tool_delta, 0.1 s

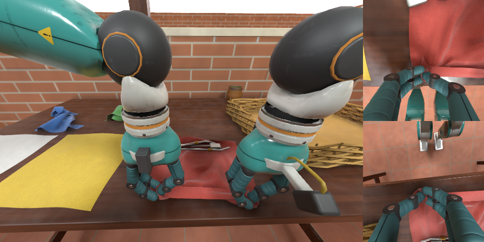R 130 236 133, 0 100 0, -100 0 4, 0, tips 0 -6 143, 12 6 145, -12 7 146. L -46 235 147, 0 100 0, 100 0 -4, 0, tips 0 6 142, 12 -6 144, -12 -7 145. Base. Head 0 29. Camera 260, 0 48 88, 100 0 0

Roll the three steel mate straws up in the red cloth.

R501500502t500508496i500493497m500492497 L499500501500500500501t500494497i500505498m500505498 B500500500
